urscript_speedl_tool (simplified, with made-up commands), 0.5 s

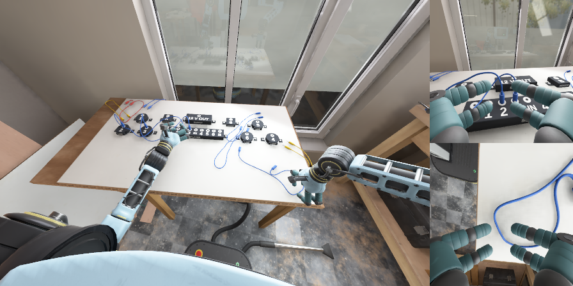R 333 558 213, 0 100 0, -7 0 100, 25, tips 19 -21 109, 19 21 109, -19 21 109, -19 -21 109. L -175 483 510, 23 6 97, 97 0 -23, 26, tips 19 21 109, 19 -21 109, -19 -21 109, -19 21 109. Base. Head 12 50. Camera 589, 0 77 63, 100 0 0

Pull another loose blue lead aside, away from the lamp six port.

right: speedl(in_tool([0.002, 0.000, -0.158, 0.00, 0.00, 0.00]), a=5)
right: rq_move(197)
right: set_thumb([0.000, 0.000, 0.000])
right: set_index([0.000, 0.000, 0.000])
right: set_middle([0.000, 0.000, 0.000])
right: set_ring([0.000, 0.000, 0.000])
left: speedl(in_tool([0.000, 0.000, 0.000, 0.00, 0.00, 0.00]), a=5)
left: rq_move(197)
left: set_thumb([0.000, 0.000, 0.000])
left: set_index([0.000, 0.000, 0.000])
left: set_middle([0.000, 0.000, 0.000])
left: set_ring([0.000, 0.000, 0.000])
set_base([0.000, 0.000, 0.000])
set_head([0.00, 0.00])
